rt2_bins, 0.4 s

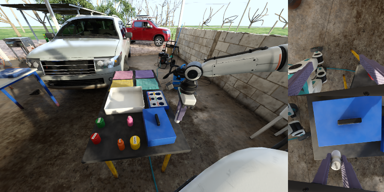R 365 -380 169, 0 0 -100, 82 -57 0, 27. L 318 320 339, 0 0 -100, 100 0 0, 128. Base. Head -29 37. Camera 144 -42 575, 70 -38 -60, -48 -88 0

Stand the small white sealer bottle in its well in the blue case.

0 128 128 128 128 128 128 213 128 128 128 128 128 128 0 207 128 128 128 128
